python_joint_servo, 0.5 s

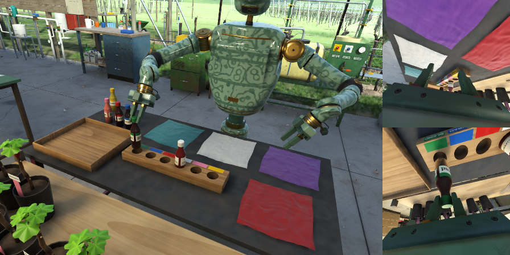R joints 67 43 -65 83 70 -76 60, 643 -287 201, 57 1 -82, -2 100 0, 26. L joints 18 67 -23 107 117 -80 -33, 413 315 160, 16 -55 -82, 96 28 0, 59. Torso joints 391. Base. Camera 1360 300 666, -80 -36 -48, -44 90 5
right.servo_j([1.168, 0.748, -1.128, 1.455, 1.224, -1.334, 1.051])
right.gripper.move(0.026)
left.servo_j([0.316, 1.162, -0.394, 1.864, 2.039, -1.400, -0.569])
left.gripper.move(0.059)
torso.move(0.391)
base.move(0.000, 0.000, 0.000)

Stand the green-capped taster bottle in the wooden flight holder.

right.servo_j([1.148, 0.749, -1.131, 1.454, 1.200, -1.309, 1.050])
right.gripper.move(0.019)
